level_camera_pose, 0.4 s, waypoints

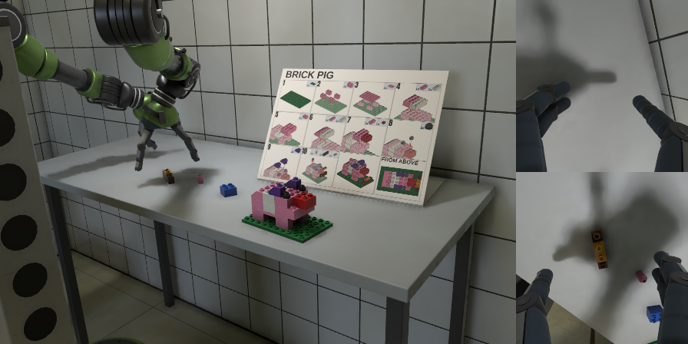R -255 337 1174, 4 100 -2, 94 -4 33, 126, tips 0 -74 146, 12 73 147, -12 73 147. L -311 336 1455, 31 87 39, 86 -43 28, 80, tips 0 49 145, 12 -47 146, -12 -48 147. Base. Camera 1138, -2 31 95, 100 6 0
R436584544504600498594496533126t500500500i500500500m500500500 L422584614531587539586457528080t500500500i500500500m500500500 B500500500

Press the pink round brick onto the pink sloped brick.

R442584542504600498594497533101t500516500i500484500m500483500 L422584614531587539586457528081
